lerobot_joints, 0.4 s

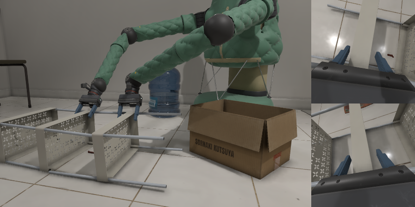R joints 81 26 -124 70 -147 3 65, 988 -93 183, 57 51 -65, 66 -75 -1, 76. L joints 74 23 -108 88 43 -86 -58, 820 96 186, 38 44 -81, 69 -72 -6, 76. Torso joints 185. Camera 1219 1094 461, -48 -86 -19, -87 49 -1
{"right_j1.pos": 81.0, "right_j2.pos": 25.7, "right_j3.pos": -124.3, "right_j4.pos": 69.9, "right_j5.pos": -147.2, "right_j6.pos": 2.7, "right_j7.pos": 65.3, "right_grip.pos": 69, "left_j1.pos": 73.7, "left_j2.pos": 22.8, "left_j3.pos": -108.4, "left_j4.pos": 88.3, "left_j5.pos": 43.4, "left_j6.pos": -86.0, "left_j7.pos": -57.9, "left_grip.pos": 69, "t1.pos": 185.0}

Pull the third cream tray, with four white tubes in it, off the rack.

{"right_j1.pos": 81.1, "right_j2.pos": 25.5, "right_j3.pos": -124.5, "right_j4.pos": 69.7, "right_j5.pos": -147.0, "right_j6.pos": 2.5, "right_j7.pos": 65.4, "right_grip.pos": 10, "left_j1.pos": 73.6, "left_j2.pos": 22.8, "left_j3.pos": -108.4, "left_j4.pos": 88.3, "left_j5.pos": 43.1, "left_j6.pos": -85.9, "left_j7.pos": -57.7, "left_grip.pos": 22, "t1.pos": 185.0}
